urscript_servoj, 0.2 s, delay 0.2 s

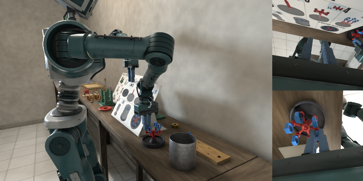R joints 88 29 -122 114 -107 62 -21, 345 -102 85, 0 0 -100, -93 -36 0, 8. L joints 117 44 -111 133 -77 76 -78, 314 140 287, 1 0 -100, 30 -95 1, 25. Torso joints 488. Base. Camera 159 -902 425, 17 97 -19, 98 -18 -2
servoj([1.5303, 0.4987, -2.1212, 1.9925, -1.8608, 1.0771, -0.3644]) # right
rq_move(237) # right
servoj([2.0413, 0.7615, -1.9385, 2.3222, -1.3485, 1.3185, -1.3637]) # left
rq_move(197) # left
set_torso([0.488])
set_base([0.000, 0.000, 0.0000])

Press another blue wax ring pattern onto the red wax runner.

servoj([1.5117, 0.4944, -2.1283, 1.9721, -1.8730, 1.0642, -0.3720]) # right
rq_move(255) # right
servoj([2.0408, 0.7596, -1.9374, 2.3144, -1.3437, 1.3208, -1.3701]) # left
set_torso([0.486])
